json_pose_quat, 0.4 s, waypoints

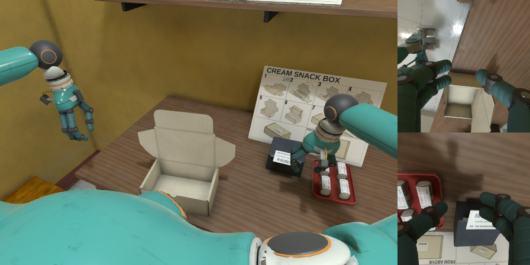R 498 -358 126, 20 9 -98, 2 99 10, 42, tips 0 -30 146, 12 29 147, -12 29 147. L 446 301 232, -1 -14 -99, 100 0 -1, 32, tips 0 25 145, 12 -24 146, -12 -24 146. Base. Camera -103 -164 676, 79 17 -59, 18 -98 -4
{"right": {"position": [0.498, -0.358, 0.126], "rotation": [0.098, 0.017, 0.994, 0.049], "gripper": 0.042, "thumb": [0.000, -0.030, 0.146], "index": [0.012, 0.029, 0.147], "middle": [-0.012, 0.029, 0.147]}, "left": {"position": [0.446, 0.301, 0.232], "rotation": [0.046, 0.703, 0.707, -0.055], "gripper": 0.032, "thumb": [0.000, 0.025, 0.145], "index": [0.012, -0.024, 0.146], "middle": [-0.012, -0.024, 0.146]}, "base": [0.000, 0.000, 0.000]}

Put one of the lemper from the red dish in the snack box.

{"right": {"position": [0.498, -0.358, 0.125], "rotation": [0.096, 0.013, 0.994, 0.052], "index": [0.012, 0.029, 0.146]}, "left": {"position": [0.446, 0.302, 0.231]}, "base": [0.007, -0.036, 0.059]}
